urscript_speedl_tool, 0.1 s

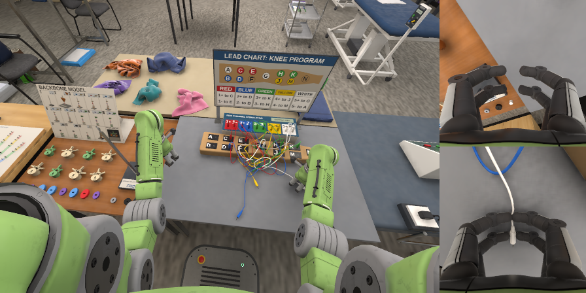R 371 784 334, 0 100 0, 77 0 63, 0, tips 19 -8 131, 18 6 131, -18 12 131, -18 -13 131. L -243 698 419, 0 100 0, 82 0 -57, 19, tips 19 17 130, 18 -18 130, -18 -18 131, -18 18 130. Base. Camera 1542, 0 82 58, 100 0 0

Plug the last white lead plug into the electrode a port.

speedl(in_tool([0.000, 0.000, 0.000, 0.00, 0.00, 0.00]), a=5) # right
rq_move(255) # right
set_thumb([0.000, 0.082, -0.048]) # right
set_index([0.000, -0.102, -0.067]) # right
set_middle([0.000, -0.114, -0.059]) # right
set_ring([0.000, 0.114, -0.059]) # right
speedl(in_tool([0.000, 0.000, 0.000, 0.00, 0.00, 0.00]), a=5) # left
rq_move(217) # left
set_thumb([0.000, 0.000, 0.000]) # left
set_index([0.000, 0.000, 0.000]) # left
set_middle([0.000, 0.000, 0.000]) # left
set_ring([0.000, 0.000, 0.000]) # left
set_base([0.000, 0.000, 0.00])
